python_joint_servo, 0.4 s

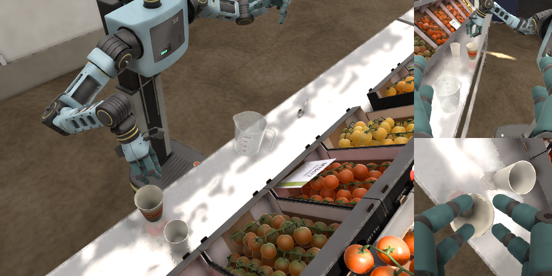R joints -19 62 44 120 -111 97 -127, 412 -473 211, 43 -3 -90, 64 -70 32, 19, tips 19 -18 131, 19 18 131, -19 18 131, -19 -18 131. L joints 45 54 -6 97 -39 92 -134, 413 212 431, -11 -98 -18, -99 10 5, 112, tips 19 66 131, 19 -66 131, -19 -66 131, -19 66 131. Torso joints 741. Camera 809 -788 907, -37 56 -75, 84 55 0
right.servo_j([-0.335, 1.078, 0.776, 2.095, -1.929, 1.687, -2.213])
right.gripper.move(0.019)
right.move_thumb(0.019, -0.018, 0.131)
right.move_index(0.019, 0.018, 0.131)
right.move_middle(-0.019, 0.018, 0.131)
right.move_ring(-0.019, -0.018, 0.131)
left.servo_j([0.777, 0.948, -0.112, 1.701, -0.682, 1.604, -2.339])
left.gripper.move(0.112)
left.move_thumb(0.019, 0.066, 0.131)
left.move_index(0.019, -0.066, 0.131)
left.move_middle(-0.019, -0.066, 0.131)
left.move_ring(-0.019, 0.066, 0.131)
torso.move(0.741)

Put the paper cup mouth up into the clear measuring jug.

right.servo_j([-0.362, 1.301, 0.516, 1.895, -2.005, 1.552, -2.299])
right.gripper.move(0.023)
right.move_thumb(0.019, -0.020, 0.131)
right.move_index(0.019, 0.020, 0.131)
right.move_middle(-0.019, 0.020, 0.131)
right.move_ring(-0.019, -0.020, 0.131)
left.servo_j([0.777, 0.948, -0.111, 1.702, -0.681, 1.604, -2.338])
